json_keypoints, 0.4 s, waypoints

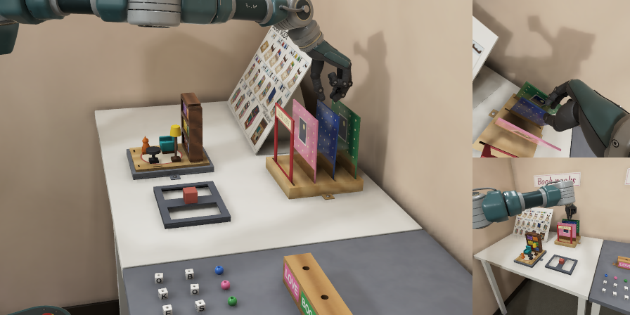R 699 -435 1010, 0 0 -100, 96 -28 0, 15, tips 15 32 124, 23 62 125, 6 61 125, -10 40 66, -22 39 60. Base. Camera -204 -1527 1462, 47 78 -40, 86 -51 1
{"arm": {"points": [698.6, -435.9, 1130.0, 682.0, -430.6, 1010.0, 715.4, -440.3, 1010.0], "thumb": [14.8, 31.7, 124.1], "index": [23.5, 61.5, 125.0], "middle": [6.3, 61.4, 125.2], "ring": [-10.0, 40.2, 66.0], "little": [-21.6, 39.4, 59.7]}, "base": [0.0, 0.0, 0.000]}

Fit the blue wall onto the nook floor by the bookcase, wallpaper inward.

{"arm": {"points": [703.3, -431.6, 1093.9, 684.3, -427.1, 974.2, 717.9, -436.9, 973.6], "thumb": [14.7, 31.4, 124.2], "middle": [6.3, 61.5, 125.3], "little": [-21.4, 39.5, 59.8]}, "base": [0.1, 0.0, 0.000]}
